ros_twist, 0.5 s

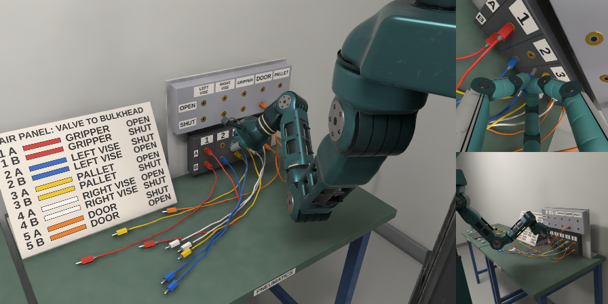R 491 -369 148, 67 -43 -61, -21 -89 40, 0, tips 0 -11 151, 0 0 146, -11 7 151. Base. Camera -2 603 739, 41 -76 -50, -87 -50 5

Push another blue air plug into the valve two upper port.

twist: {linear: {x: 0.047, y: -0.023, z: -0.068}, angular: {x: 0.00, y: -0.01, z: 0.02}}
gripper: {position: 0.017}
thumb: {thumb_x: 0.000, thumb_y: 0.000, thumb_z: 0.000}
index: {index_x: 0.000, index_y: 0.000, index_z: 0.000}
middle: {middle_x: 0.000, middle_y: 0.000, middle_z: 0.000}
cmd_vel: {linear: {x: 0.000, y: 0.000}, angular: {z: 0.000}}
